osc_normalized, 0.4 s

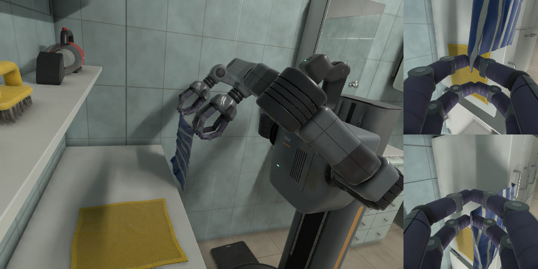R 403 -530 1137, 66 0 -75, -75 0 -66, 0, tips 22 -6 176, 22 6 177, -22 8 178, -22 -9 178. L 406 -214 1138, 66 0 -75, -75 0 -66, 0, tips 22 7 177, 22 -11 177, -22 1 173, -22 14 173. Camera 690 588 1445, -32 -88 -35, -95 30 11

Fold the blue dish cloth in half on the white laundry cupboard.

[0.120, -0.001, -0.085, -0.001, 0.125, -0.003, 1.00, 0.000, 0.000, 0.000, 0.000, 0.000, 0.000, 0.000, 0.000, 0.000, 0.000, 0.000, 0.000, 0.122, -0.005, -0.089, -0.009, 0.109, -0.009, 1.00, 0.000, 0.000, 0.000, 0.000, 0.000, 0.000, 0.000, 0.000, 0.000, 0.000, 0.000, 0.000]
